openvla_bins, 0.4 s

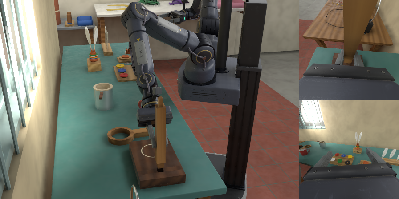R 95 -498 2054, -87 27 -41, -49 -43 76, 110. L 32 139 1057, 18 86 -47, -98 10 -19, 28. Base. Camera 714, 0 -90 -43

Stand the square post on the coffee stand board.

128 128 128 128 128 128 255 129 138 132 128 128 128 2 128 128 128
